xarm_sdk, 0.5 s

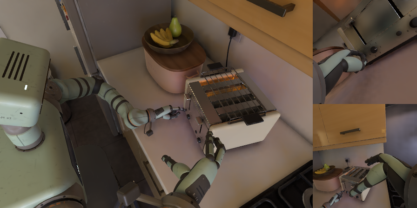R 344 -243 402, 28 82 -49, 95 -15 29, 81, tips 13 -10 103, 18 89 104, 3 90 105. L 531 84 10, 66 -21 -72, -75 -9 -65, 0, tips 28 -66 79, 23 -89 103, 4 -34 54. Camera 211 -392 758, 28 60 -75, 89 -46 -4
right.set_servo_cartesian([344.1, -242.7, 401.5, 149.5, -55.1, 106.9])
right.set_gripper_position(850)
right.move_thumb(12.6, -10.3, 103.3)
right.move_index(17.8, 89.0, 104.3)
right.move_middle(3.4, 89.6, 105.3)
left.set_servo_cartesian([530.9, 84.3, 10.5, -137.9, -12.6, -94.1])
left.set_gripper_position(0)
left.move_thumb(27.6, -65.8, 79.5)
left.move_index(23.3, -88.8, 102.9)
left.move_middle(4.4, -33.7, 54.0)

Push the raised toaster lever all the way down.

right.set_servo_cartesian([345.9, -243.3, 401.3, 149.5, -55.1, 106.9])
left.set_servo_cartesian([494.9, 55.2, 61.8, -134.2, -7.1, -100.6])
left.move_thumb(27.5, -65.8, 79.4)
left.move_index(24.0, -93.0, 102.1)
left.move_middle(4.4, -33.7, 53.9)
